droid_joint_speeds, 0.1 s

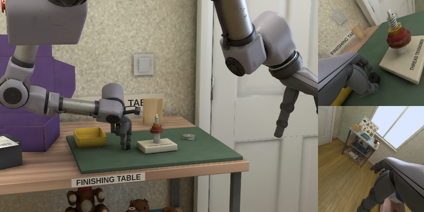R joints -45 118 120 16 -27 104, 487 -386 271, 0 0 -100, 100 0 0, 96, tips 15 -12 123, 26 105 124, 5 106 125, -16 106 122, -40 102 103. L joints -26 13 107 -26 -70 80, 289 430 30, 1 2 -100, -42 -91 -3, 15, tips 15 -25 124, 22 -64 126, 5 -45 65, -12 -43 57, -28 -40 52. Torso joints 787. Base. Camera -78 -1260 524, 27 94 -20, 96 -28 0

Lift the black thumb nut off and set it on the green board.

[0.00, 0.00, 0.00, 0.00, 0.00, 0.00, 0.00, 0.000, 0.000, 0.000, 0.000, 0.000, 0.000, 0.000, 0.000, 0.000, 0.000, 0.000, 0.000, 0.000, 0.000, 0.000, 0.00, 0.00, 0.00, 0.00, 0.00, 0.00, 1.00, -0.003, 0.037, 0.002, 0.010, -0.036, 0.007, 0.000, 0.000, 0.000, 0.000, 0.000, 0.000, 0.000, 0.000, 0.000, 0.000, 0.000, 0.000, 0.00]
